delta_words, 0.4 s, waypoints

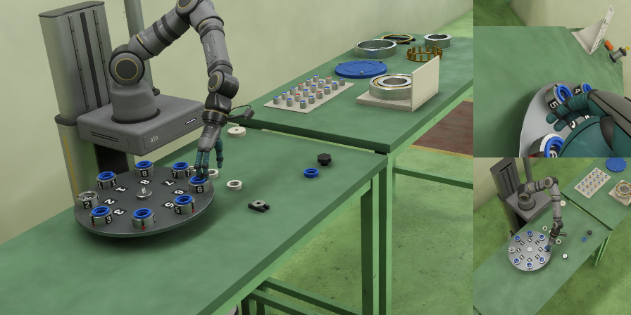R -125 681 1461, -1 100 0, -52 0 -86, 58, tips 12 4 104, 20 74 105, 6 75 105. Base. Camera 783, -4 41 91, 100 9 0

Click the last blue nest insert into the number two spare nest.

R right 155 down 8 away 78 ccw 19 open 1t501500500i500500500m500499500 B500500500
